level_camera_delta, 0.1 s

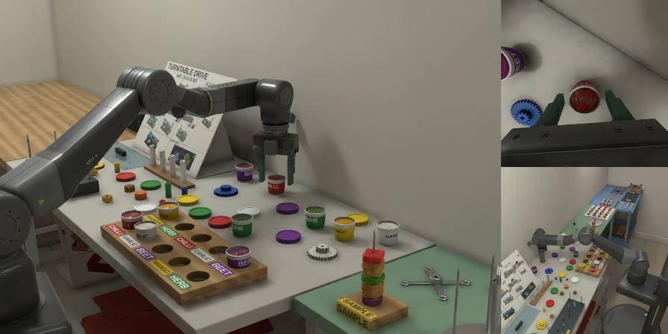R 54 588 1702, 0 100 0, 92 0 -38, 68. Base. Camera 629, -1 31 95, 100 2 0

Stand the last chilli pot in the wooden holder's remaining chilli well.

R500503500500500500500 B500500500
